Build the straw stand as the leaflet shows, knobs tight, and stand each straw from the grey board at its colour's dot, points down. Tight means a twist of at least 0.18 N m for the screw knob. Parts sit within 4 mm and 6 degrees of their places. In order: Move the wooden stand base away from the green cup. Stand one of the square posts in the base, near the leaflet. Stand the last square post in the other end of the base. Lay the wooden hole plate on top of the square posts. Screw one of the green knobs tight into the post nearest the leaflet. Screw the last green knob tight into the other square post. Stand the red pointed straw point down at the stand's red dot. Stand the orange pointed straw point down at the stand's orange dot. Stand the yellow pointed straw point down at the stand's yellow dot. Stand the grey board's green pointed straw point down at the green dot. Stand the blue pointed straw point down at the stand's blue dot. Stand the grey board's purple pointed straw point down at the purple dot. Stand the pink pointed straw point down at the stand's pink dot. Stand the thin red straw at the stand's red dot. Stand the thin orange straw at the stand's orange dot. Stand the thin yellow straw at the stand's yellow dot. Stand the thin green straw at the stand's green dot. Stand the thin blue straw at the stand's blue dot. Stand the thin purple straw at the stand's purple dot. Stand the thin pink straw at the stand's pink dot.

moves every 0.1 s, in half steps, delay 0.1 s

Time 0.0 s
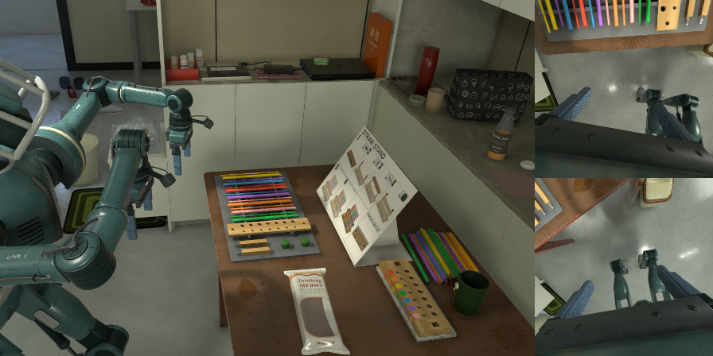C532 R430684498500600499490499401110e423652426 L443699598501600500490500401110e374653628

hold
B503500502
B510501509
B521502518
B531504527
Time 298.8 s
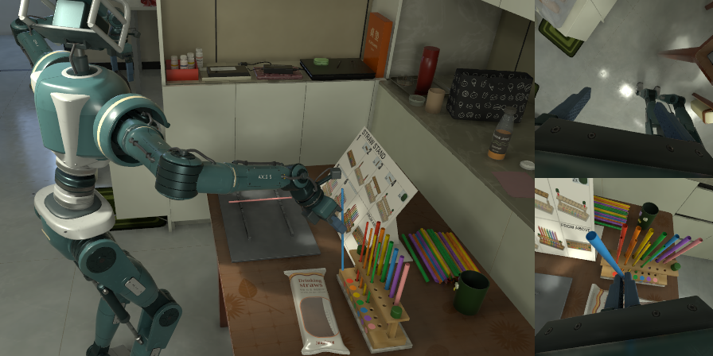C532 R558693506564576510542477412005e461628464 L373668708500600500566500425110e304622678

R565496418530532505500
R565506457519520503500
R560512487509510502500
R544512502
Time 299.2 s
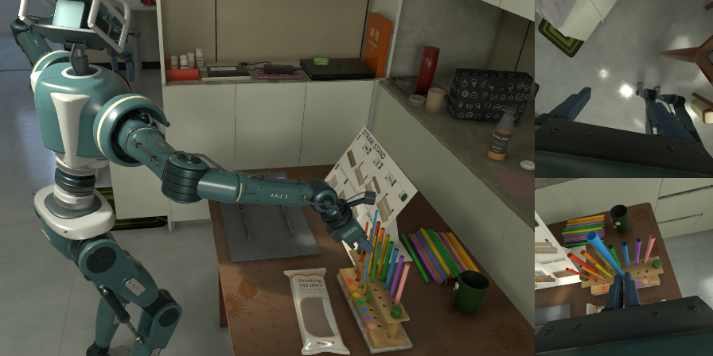C532 R574692488564576513520500402005e468634467 L373668708500600500566500424110e304622678

R527510505
R513504503
R506502502
hold
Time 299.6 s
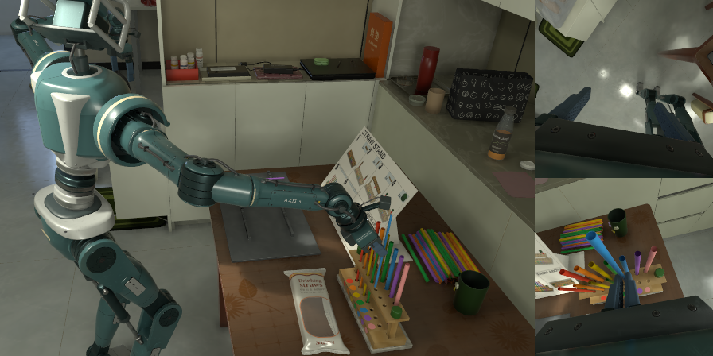C532 R579694489564576513519500402005e471636470 L373668708500600500566500424110e304622678

hold
hold
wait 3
R497504500
R497508500
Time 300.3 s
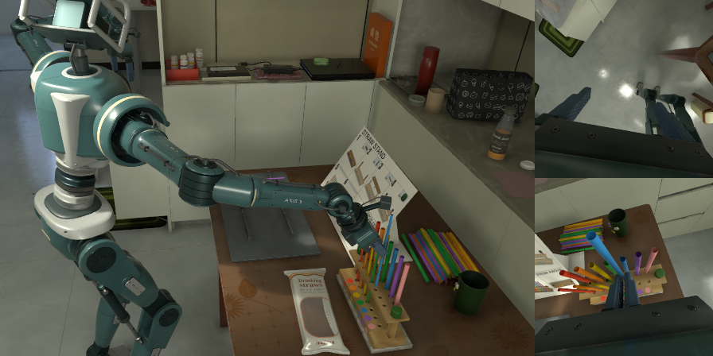C532 R580694489564576513519500402005e472636470 L373668708500600500566500425110e304622678

R500508500
R504508501
R504510501
R504510501
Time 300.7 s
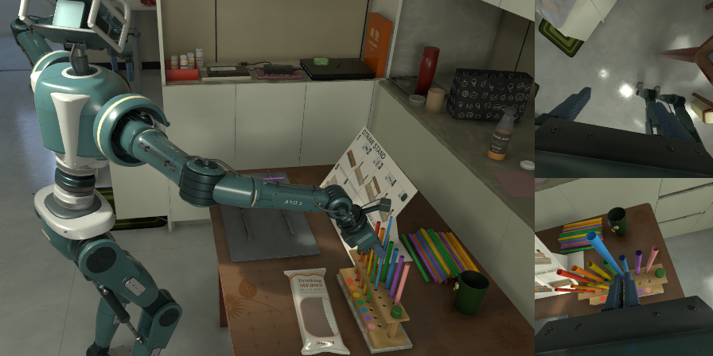C532 R580696489564576513519500402005e472637470 L373668708500600500566500425110e304622678

R503508500
R503506500
hold
hold
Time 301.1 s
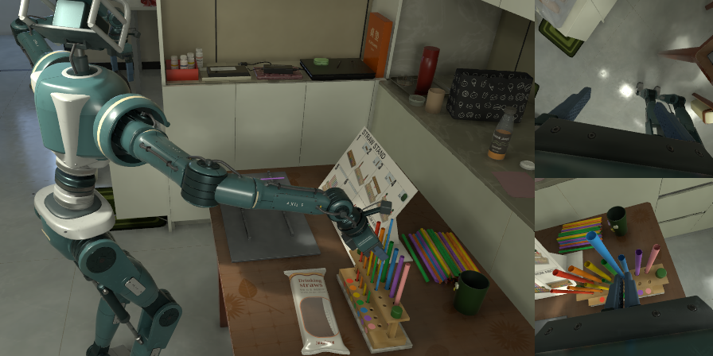C532 R580697489564576513519500402005e473637471 L373668708500600500566500425110e304622678

hold
hold
R500522500
R500544500
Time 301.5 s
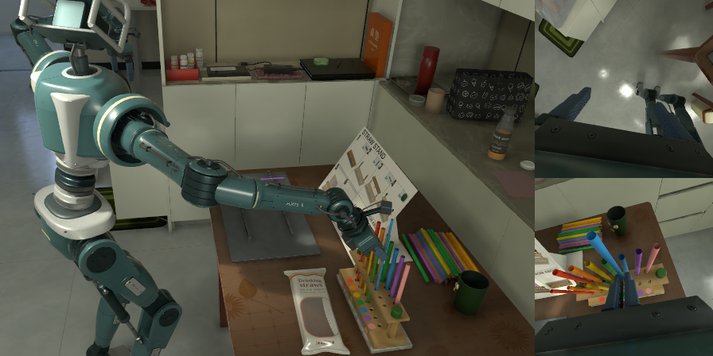C532 R580697489564576513519500402005e473637471 L373668708500600500566500424110e304622678

R499558501501500499500
R497562500
R499562499
R500556500
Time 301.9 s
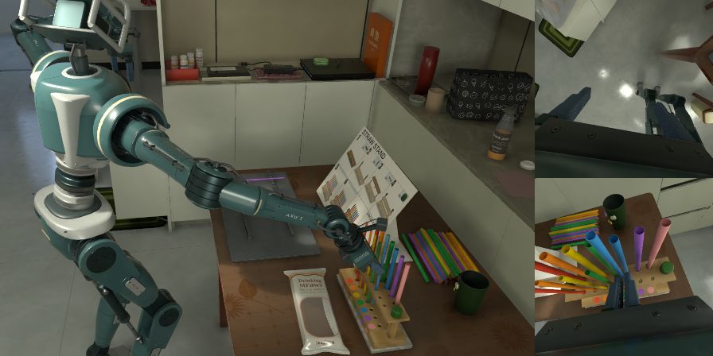C532 R580710489564576513519501402005e475639472 L373668708500600500566500424110e304622678

R499542501
R497528500
R500514500
hold
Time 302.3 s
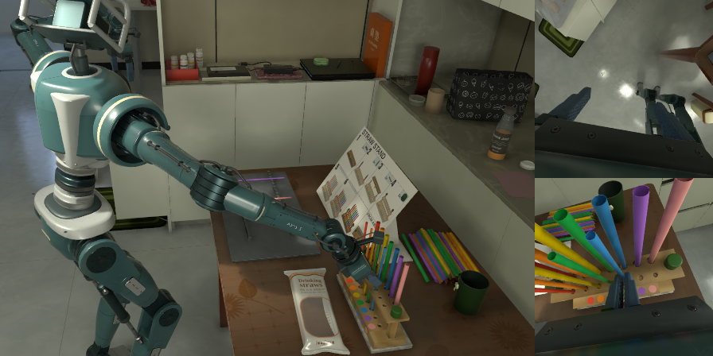C532 R580719489564576513519501402005e478642475 L373668708500600500566500424110e304622678

hold
hold
hold
hold
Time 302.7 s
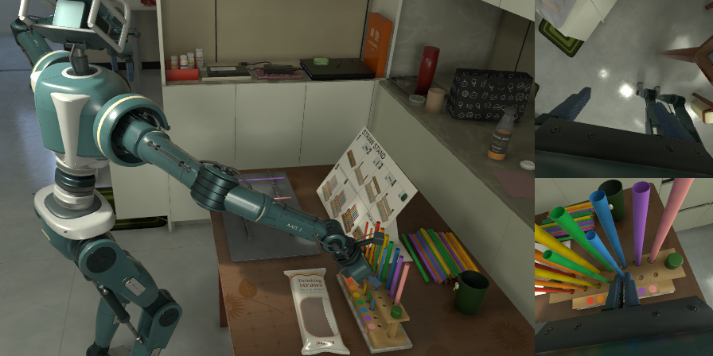C532 R580719489564576513519501402005e478643475 L373668708500600500566500425110e304622678

R500500500500500500514
R500500500500500500509
hold
hold
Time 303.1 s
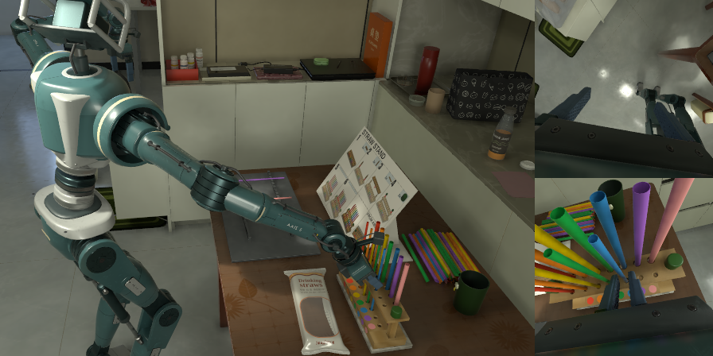C532 R580719489564576513519501402014e478643475 L373668708500600500566500425110e304622678

hold
hold
hold
hold
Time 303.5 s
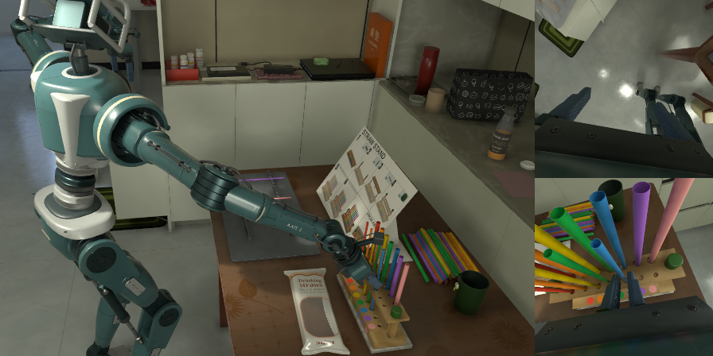C532 R580719489564576513519501402014e478643475 L373668708500600500566500425110e304622678

hold
R479496497
R457494497497498500500
R438492509491492498500
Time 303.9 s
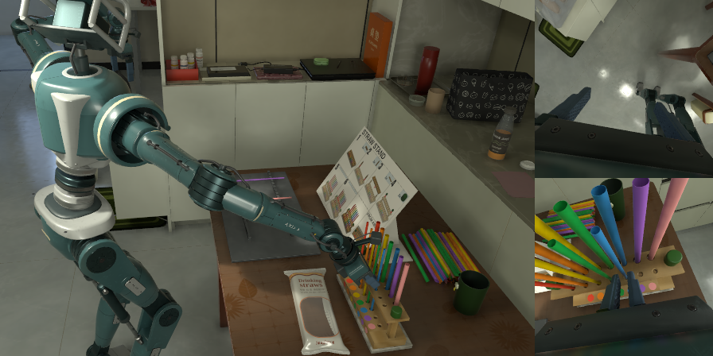C532 R577719489564576513519500402014e477641474 L373668708500600500566500424110e304622678

R428494533486484498500e460466470
R440498556479478497500
R458502575474474496500
R465506584471470496500
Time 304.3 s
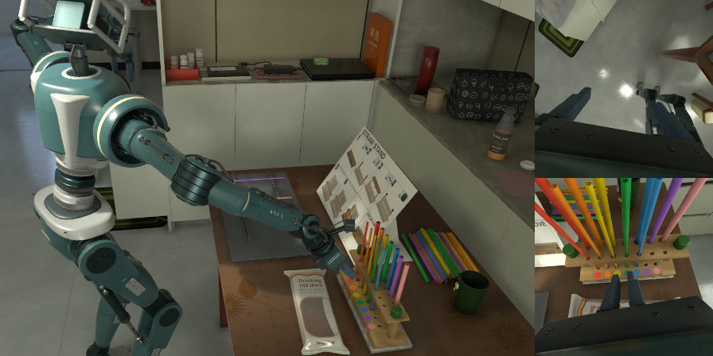C532 R563718497564576511532487406014e469634468 L373668708500600500566500424110e304623678

R462508597466464494500
R457508612460460491500
R456506619457458491500
R455508620457456491500
